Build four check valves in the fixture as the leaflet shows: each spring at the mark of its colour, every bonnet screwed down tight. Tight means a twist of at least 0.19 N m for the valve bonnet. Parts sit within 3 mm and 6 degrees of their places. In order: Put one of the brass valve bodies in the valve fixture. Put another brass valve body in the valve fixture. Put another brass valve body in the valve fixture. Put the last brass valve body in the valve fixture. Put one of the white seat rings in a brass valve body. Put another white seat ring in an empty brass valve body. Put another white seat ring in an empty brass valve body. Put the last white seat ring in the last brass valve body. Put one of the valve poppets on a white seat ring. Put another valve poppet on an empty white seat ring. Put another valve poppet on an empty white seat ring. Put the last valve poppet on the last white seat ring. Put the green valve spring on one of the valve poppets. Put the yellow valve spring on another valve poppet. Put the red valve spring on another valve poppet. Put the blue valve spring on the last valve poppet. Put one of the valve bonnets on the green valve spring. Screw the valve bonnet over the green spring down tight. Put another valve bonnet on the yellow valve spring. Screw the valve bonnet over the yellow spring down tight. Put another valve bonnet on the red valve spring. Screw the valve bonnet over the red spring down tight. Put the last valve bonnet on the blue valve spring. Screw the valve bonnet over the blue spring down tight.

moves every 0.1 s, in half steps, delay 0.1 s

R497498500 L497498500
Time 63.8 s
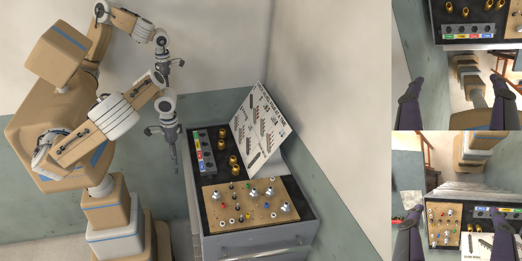C538 R468667427500600500486500599126t500426646i500574647e443587380 L458648511500600500514500401126t500575646i500426647e404569537

L487484482e502500493
L472462459e499498486
L460446440e491492472
L457440432e483486458
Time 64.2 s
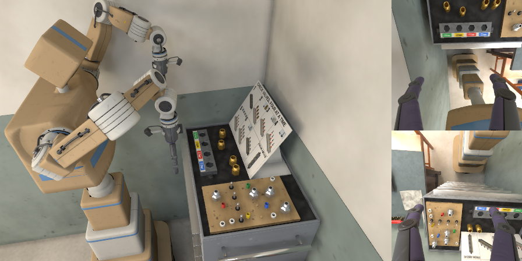C538 R468667427500600500486500599126t500426646i500574647e443587380 L455644506500600500514500401126t500575646i500426647e403569536

L456438431e476484448
L458442434
L459444435
L459444435
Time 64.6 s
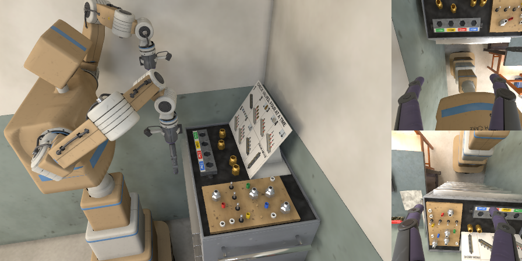C538 R468667427500600500486500599126t500426646i500574647e443587380 L448633493500600500514500401126t500575646i500426647e398565527

L466456451
L480478477
L493494498
hold
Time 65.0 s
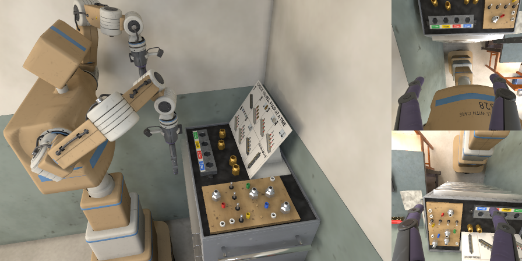C538 R468667427500600500486500599126t500426646i500574647e443587380 L442624483500600500514500401126t500575646i500426647e392563517

hold
hold
hold
L492496503
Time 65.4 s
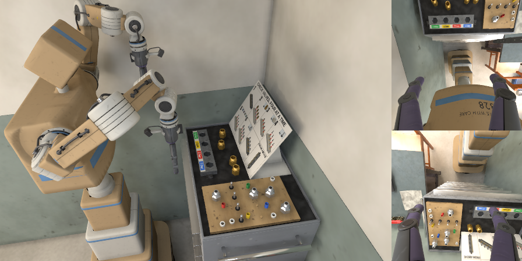C538 R468667427500600500486500599126t500426646i500574647e443587380 L442624483500600500514500401126t500575646i500426647e392563517

hold
hold
hold
R497494502 L496494501
R497484502e513504500 L496484501e496484501
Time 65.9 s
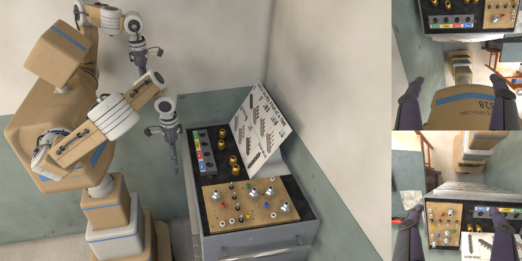C538 R468667427500600500486500599126t500426646i500574647e443587380 L442624483500600500514500401126t500575646i500426647e392563518

R496468501e522500496 L496470501e494466505
R496454501e520488497 L497454502e492454503
R497444502e510468503 L497444502e489452496
R497444502e502458506 L497444502e492454496
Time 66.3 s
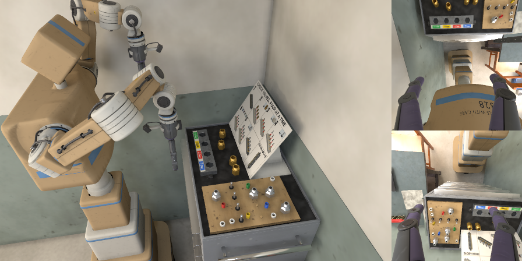C538 R468661427500600500486500599126t500426646i500574647e446586379 L441619483500600500514500401126t500575646i500426647e390557518

R496450501e501456504 L497450502e496456498
R496454501e501458504 L497454502e498456501
R498456501e502458503 L497456502e500456503
R498454501e502458503 L497456502e501456502
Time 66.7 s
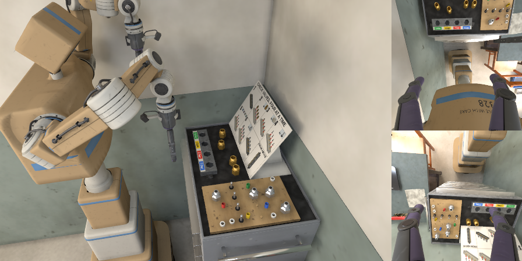C538 R468651427500600500486500599126t500426646i500574647e446577379 L441608483500600500514500401126t500575646i500426647e388547518

R497456502e502458503 L497456502e501456502
R497466502e504462502 L496466501e503456508
R496482501e506478501 L496482501e505472506
Le504490502
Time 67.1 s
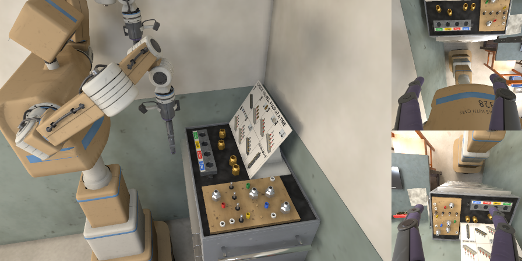C538 R468643427500600500485500599126t500426646i500574647e446568379 L441600483500600500514500401126t500575646i500426647e387538519

hold
hold
hold
hold
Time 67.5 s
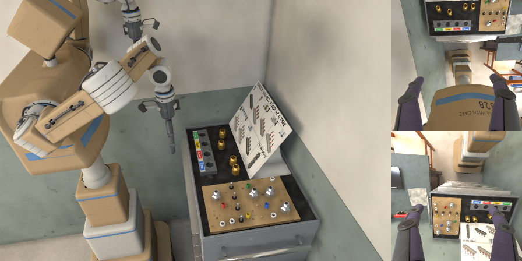C538 R468642427500600500486500599126t500426646i500574647e447567379 L442600483500600500514500401126t500575646i500426647e387537519

B500500504
B501499512
B502497522
B503496531
B504496541
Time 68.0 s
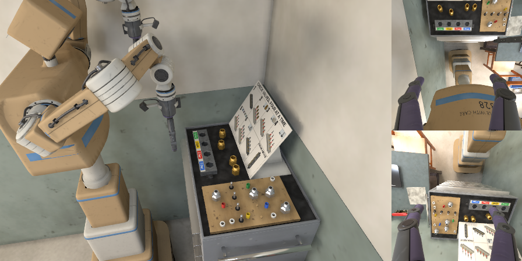C538 R469642429500600500483500599126t500426646i500574647e450567381 L441599485500600500517500401126t500575646i500426647e386537519

B505495550
B506494559
B507493566
B507492572
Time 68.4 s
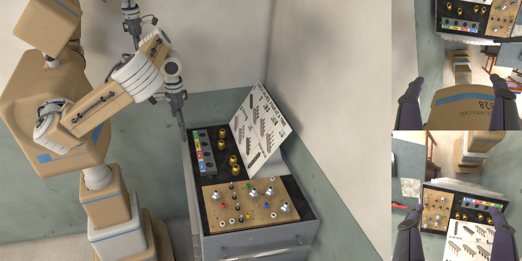C538 R475642442500600500469500595126t500426646i500574647e462567391 L439599493500600500531500405126t500575646i500426647e379537519

B507492577
B508492582
B509491582
B509491586
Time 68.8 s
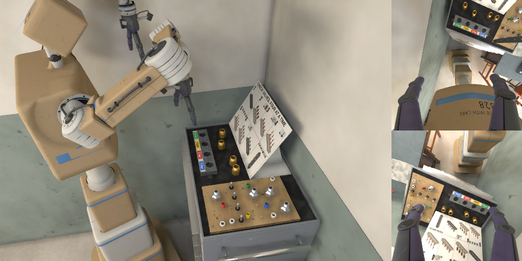C538 R479642462500600500449500586126t500426646i500574647e477567409 L433599504500600500551500414126t500575646i500426647e369537517

B508491586
B508491584
B508492581
B508492577
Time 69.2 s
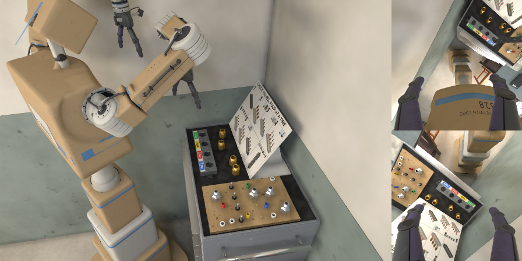C538 R479642486500600500430500571126t500426646i500574647e490567434 L424599515500600500570500429126t500575646i500426647e359537512

B507492573
B507493566
B506494559
B505495551
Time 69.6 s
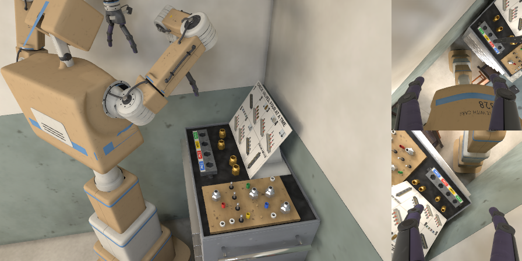C538 R475642503500600500418500557126t500426646i500574647e496567457 L416599522500600500582500443126t500575646i500426647e352537506

B504495542
B503496534
B502498523
B501499512
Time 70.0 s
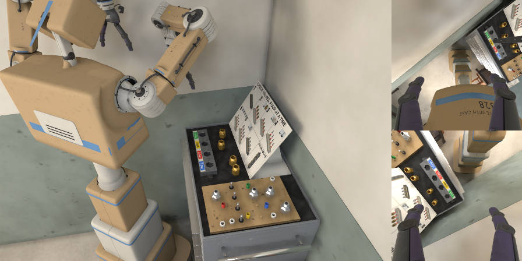C538 R470642517500600500410500544126t500426646i500574647e497567471 L408599526500600500590500456126t500575646i500426647e348537501

hold
hold
hold
R499518498t500512500i500488500e501506504
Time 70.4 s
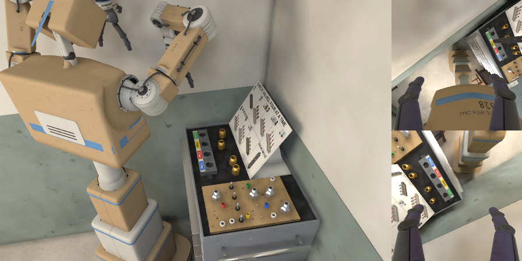C538 R469642518500600500409500542126t500426646i500574647e497567474 L407599527500600500591500458126t500575646i500426647e347537500

R500542500e504508505
R506568501t500511500i500489500e505512506
R513584500t500507499i500490499e507522510
R526592501t500506500i500489500e517540512
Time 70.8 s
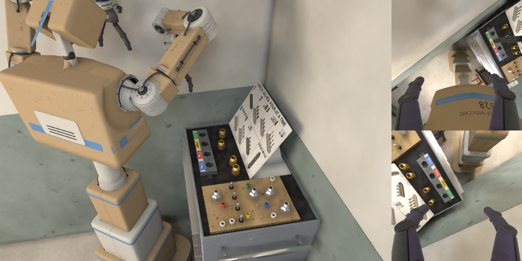C538 R470651519500600500409500542108t500437646i500562647e498568475 L407599527500600500591500458126t500575646i500426647e347536501

R534592502t500506500i500489500
R544590505t500506500i500488500
R553586508t500507500i500489500
R562580509t500507500i500489500
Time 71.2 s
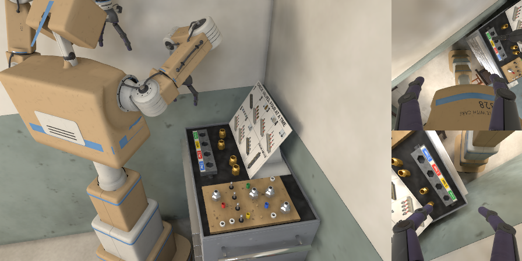C538 R477670520500600499409500542088t500445646i500550647e502578477 L407599527500600500591500458126t500575646i500426647e347537500

R569576509t500508500i500488500
R573568511t500508500i500488500
R580564513t500508500i500489500
R582558514t500508500i500495500e518558497
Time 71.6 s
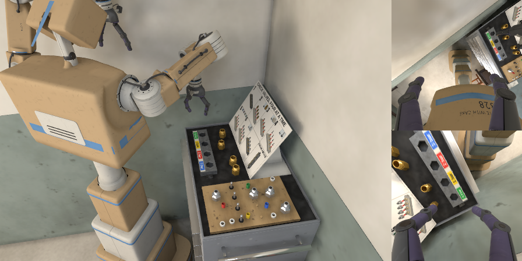C538 R491687522499600499409500542066t500454646i500536647e507589478 L407599526500600500591500458126t500575646i500426647e347537500

R584554512t500510500i500496500e513566500
R586554511t500512500
R580554513t500506499i500488497
R568558511t500504500i500499500e482566519
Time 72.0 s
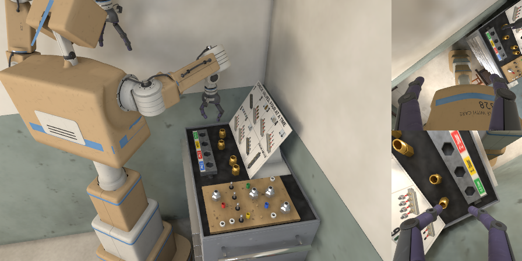C538 R509699525499600499409500542048t500466646i500530647e509601478 L407599526500600500591500458126t500575646i500426647e347536501

R553560508t500502500i500501500e476572521
R531554505
R512540503
R500520500
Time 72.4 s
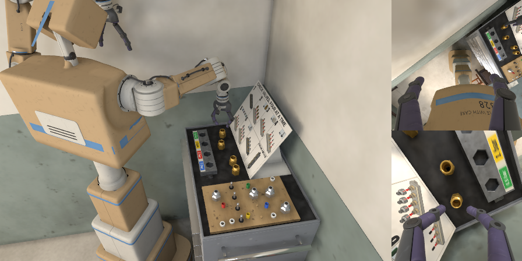C538 R521712527499600499409500542041t500470646i500528646e505614482 L407599527500600500591500458126t500575646i500426647e347537500

hold
R496496498
R496496498
hold
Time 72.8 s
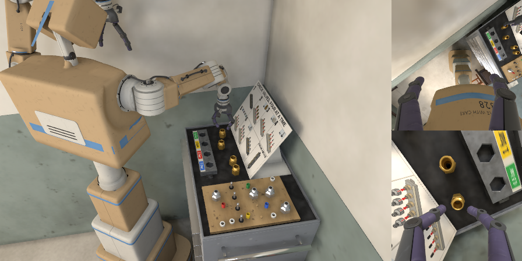C538 R521715528500600500409500542042t500470646i500529647e503617482 L407599526500600500591500458126t500575646i500426647e347537500

hold
hold
R495494496
R492492496
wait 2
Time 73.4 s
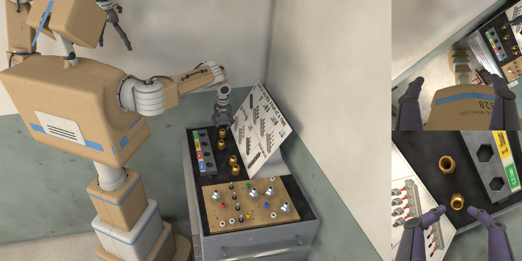C538 R521715528500600500409500542042t500470646i500529647e504616482 L407599526500600500591500458126t500575646i500426647e347537500

R495496496
hold
R495498496
R495512496
R496528498
R496532498
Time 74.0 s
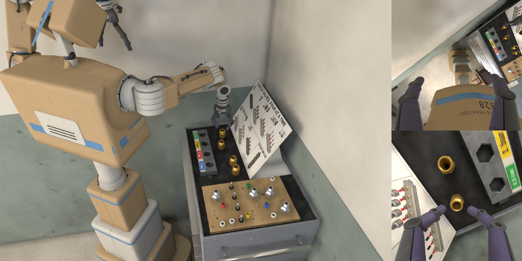C538 R520717527500600500409500542042t500470646i500529647e503617482 L407599526500600500591500458126t500575646i500426647e347537500

R494524499
R496512498
R496502498
hold
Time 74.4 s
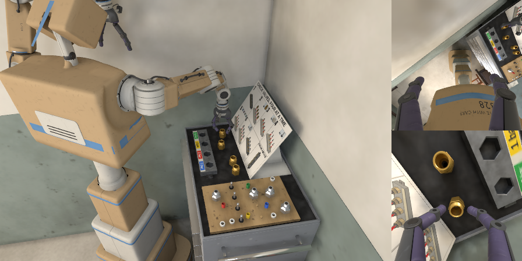C538 R521722528500600500409500542042t500470646i500529647e500622484 L407599527500600500591500458126t500575646i500426647e347537500

Rt500505500i500495500
Rt500512500i500488500
Rt500512500i500488500
Rt500503499i500495499
Rt500506497i500490496
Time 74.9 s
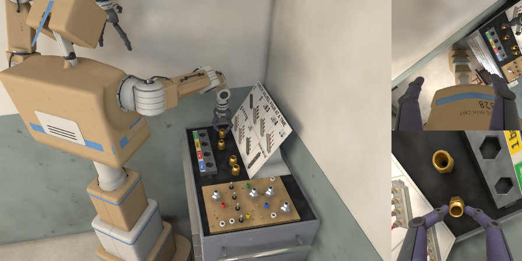C538 R520722528500600500409500542025t500479646i500521647e500623484 L407599526500600500591500458126t500575646i500426647e347537500

Rt500512495i500482492
Rt500514495i500480492
R496494495t500515495i500479492
R496490495
R496482495
R495474496
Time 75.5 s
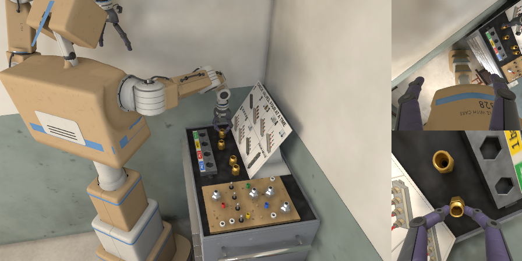C538 R521722528500600500409500542022t500480645i500519646e500622484 L407599527500600500591500458126t500575646i500426647e347537500

R495464496
R496458495
R496466498
R496484495
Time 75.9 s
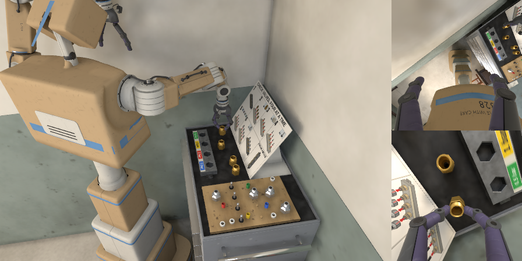C538 R521716528500600500409500542022t500480646i500519646e503617482 L407599526500600500591500458126t500575646i500426647e347537500

hold
R495494496
hold
R493494498
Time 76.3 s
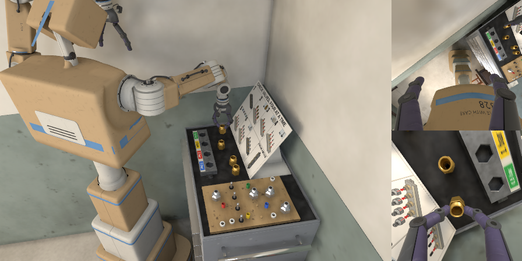C538 R521714528500600500409500542022t500480646i500519646e504616482 L407599527500600500591500458126t500575646i500426647e347537500

R482484496500504500500
R465474496500510500500
R436474495500516500500
R412480493500522500500
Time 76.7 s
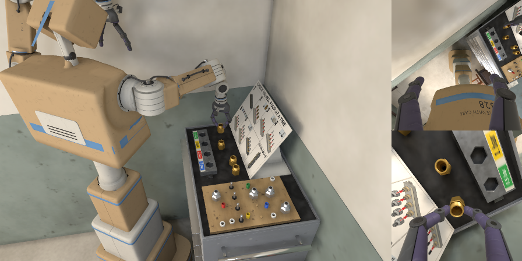C538 R518712528500600500410500545022t500480646i500519646e505614481 L407599527500600500591500458126t500575646i500426647e347537500

R402490493500522500500
R408498494500520500500
R429508495498512501500
R450512497
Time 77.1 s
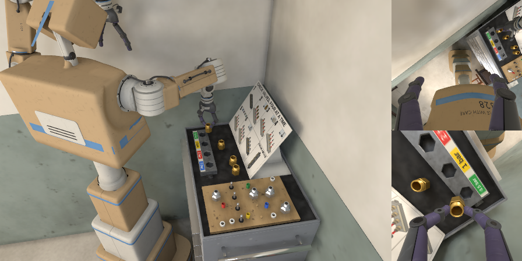C538 R500711527501600500418500557022t500480646i500519646e506613480 L407599526500600500591500458126t500575646i500426647e347537500

R475512496
R488510497501500502500
R496504498
hold
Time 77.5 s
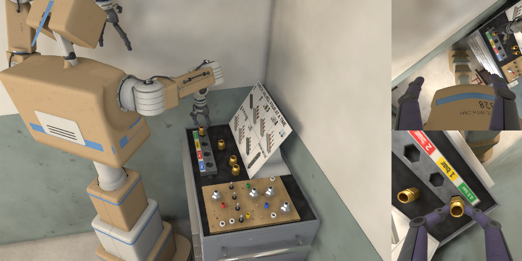C538 R494714526500600500419500559022t500480646i500519646e505616481 L407599527500600500591500458126t500575646i500426647e347537500

hold
hold
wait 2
R499496498
hold
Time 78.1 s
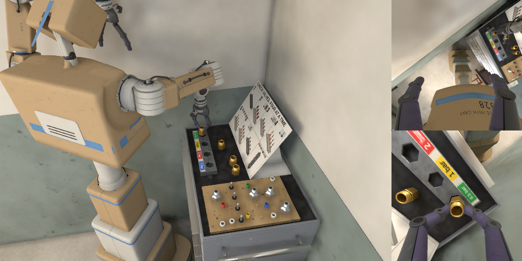C538 R494714526499600500419499559022t500480646i500519646e505616481 L407599527500600500591500458126t500575646i500426647e347537500

R499496498
hold
hold
R496500498
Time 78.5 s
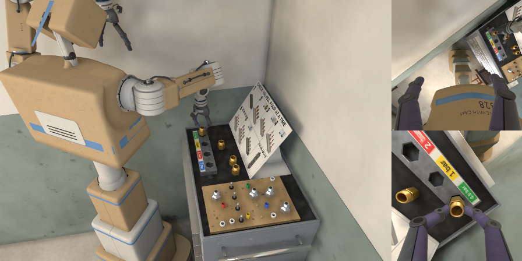C538 R494714526499600500419499559022t500480646i500519646e505616481 L407599526500600500591500458126t500575646i500426647e347537500

R497504500
R497506500
R496508498
R496510498
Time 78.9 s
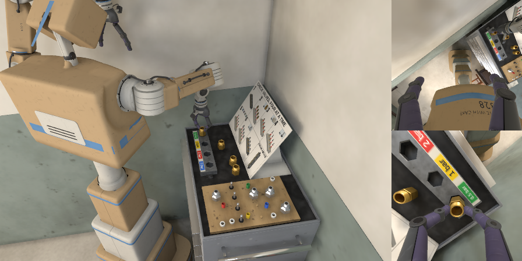C538 R494716527499600500419500559022t500480646i500519646e504617482 L407599526500600500591500458126t500575646i500426647e347537500

R498512497
R496508498
R496506498t500511496i500484494
Rt500504499i500494499
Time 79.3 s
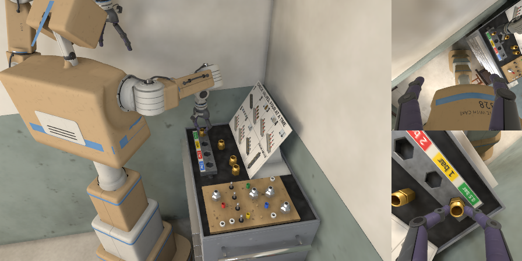C538 R494719527499600500419499559022t500480646i500519646e503619482 L407599526500600500591500458126t500575646i500426647e347537500

Rt500499500i500501500
R498494497t500497500i500503500
Rt500495500i500505500
Rt500491500i500508500
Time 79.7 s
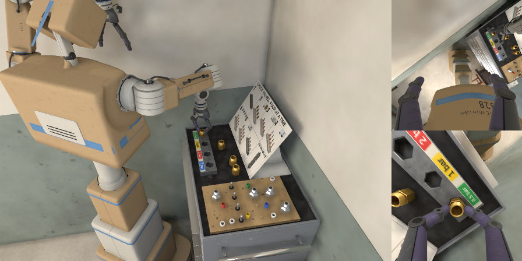C538 R494719526500600500419499559027t500478646i500522646e503619482 L407599526500600500591500458126t500575646i500426647e347537500

Rt500493500
hold
R497490500
R497474500
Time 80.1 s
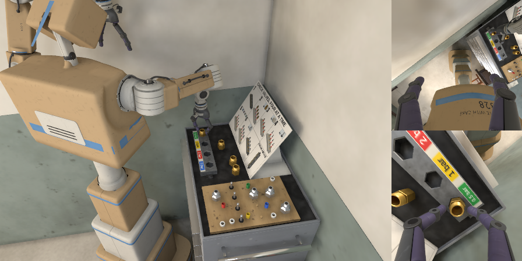C538 R494719526500600500419500559042t500470646i500529647e503619482 L407599526500600500591500458126t500575646i500426647e347537500

R506460491
R529460469
R552472446
R567484433
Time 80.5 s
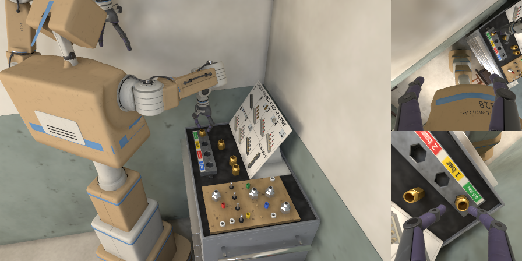C538 R498713523500600500419500559042t500470646i500529647e507616479 L407599527500600500591500458126t500575646i500426647e347537500

R569494431e544484442
R565500437
R555506447
R537512460499500498500
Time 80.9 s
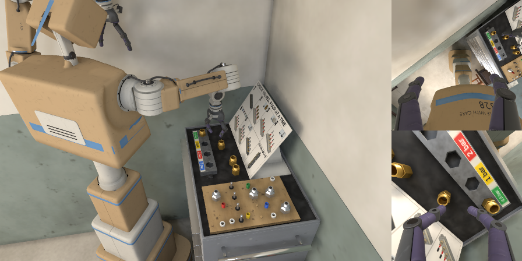C538 R513712510499600501419499559042t500470646i500529647e518612466 L407599526500600500591500458126t500575646i500426647e347536501

R523512473
R510506487
hold
hold
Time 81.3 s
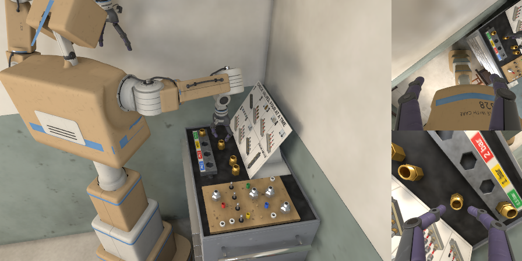C538 R518715505500600500419500559042t500470646i500529647e520613461 L407599527500600500591500458126t500575646i500426647e347536501

R496514498
R496532498
R496534498
R497522500
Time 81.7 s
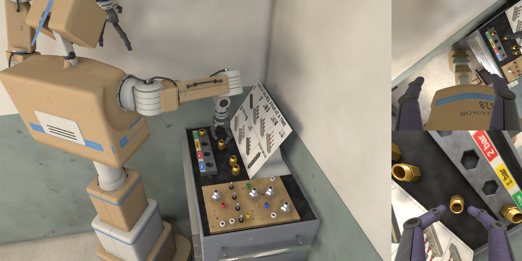C538 R517719505500600500419500559042t500470646i500529647e520616462 L407599526500600500591500458126t500575646i500426647e347536501

R497510500
hold
hold
Rt500505500i500494500
Rt500511500i500488500
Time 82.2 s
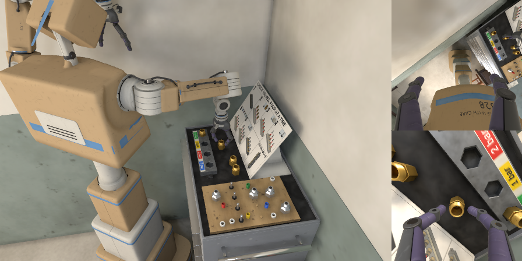C538 R517722505500600500419500559042t500470646i500529647e519618463 L407599526500600500591500458126t500575646i500426647e347536501

Rt500511500i500488500
Rt500502500i500497500
Rt500506498i500491497
Rt500511496i500482493
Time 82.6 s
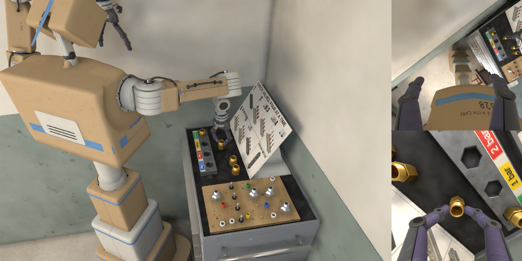C538 R517722505500600500419500559026t500479646i500521647e519618463 L407599526500600500591500458126t500575646i500426647e347536501

Rt500515494i500478491
hold
R497492500t500515494i500478491
R497482500t500515495
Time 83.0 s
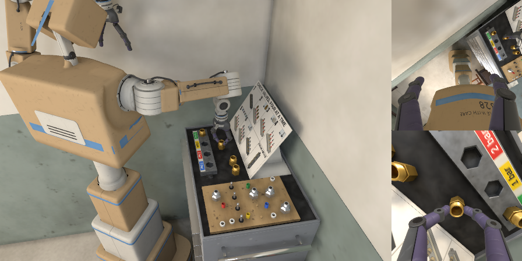C538 R518722505500600500419500559023t500480645i500519646e519618463 L407599527500600500591500458126t500575646i500426647e347536501

R496472498
R496464498
R497458500
R497468500
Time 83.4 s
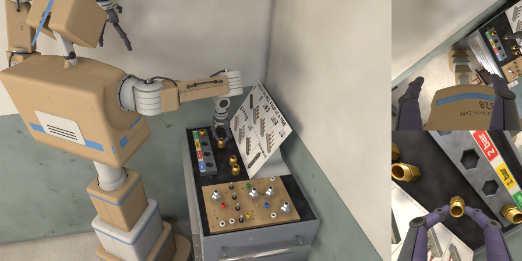C538 R517718505500600500419500559023t500480646i500519646e520616461 L407599526500600500591500458126t500575646i500426647e347536501

hold
hold
hold
R496496498
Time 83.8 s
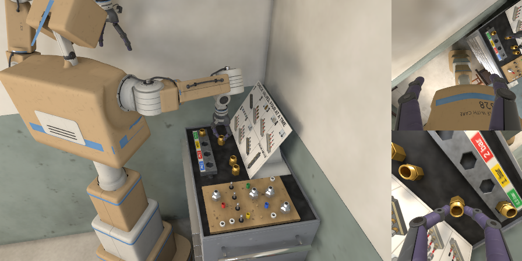C538 R518714506500600500419500559023t500480646i500519646e520614461 L407599526500600500591500458126t500575646i500426647e347536501

R493494498
R484486499500504500500
R471476501500508500500
R448476504500514500500
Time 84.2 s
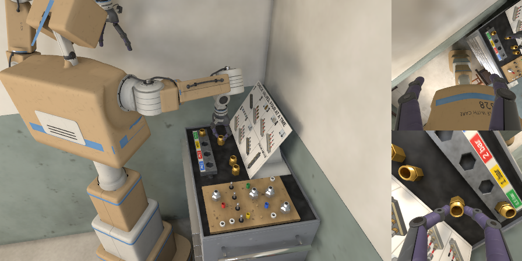C538 R516714506500600500420500560023t500480646i500519646e520613461 L407599526500600500591500458126t500575646i500426647e347536501

R429484508500516500500
R423492507500516500500e486500528
R428498507500514500500
R446504505
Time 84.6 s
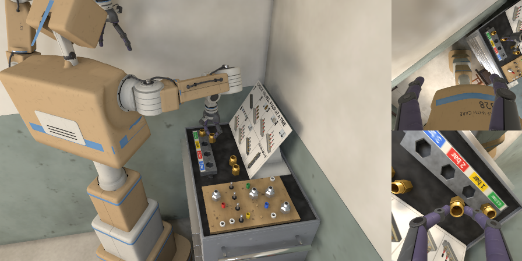C538 R506711507500600500426500567023t500480646i500519646e519613464 L407599526500600500591500458126t500575646i500426647e347536501

R462510503
R480512500
R492508499
R497502500
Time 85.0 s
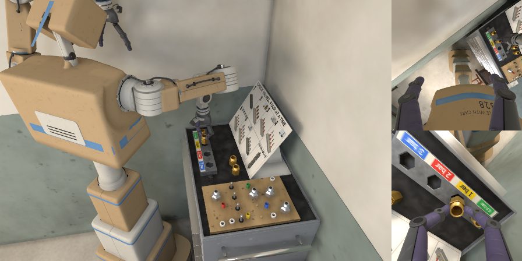C538 R496714508500600500429500570023t500480646i500519646e517615467 L407599527500600500591500458126t500575646i500426647e347537500

hold
hold
hold
R498500497
